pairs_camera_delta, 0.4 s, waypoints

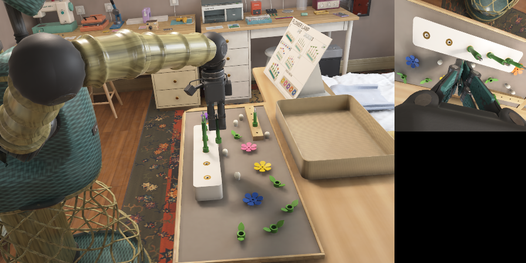R 59 -23 1069, 10 86 49, 0 -50 87, 3. Base. Camera 673, -9 -87 -49

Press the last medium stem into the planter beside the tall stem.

position x=-35 y=+29 z=-33 rotation rx=-0.3 ry=-0.2 rz=+0.4 grip=-3 | base forward=+0 left=+0 turn_left=+0.0
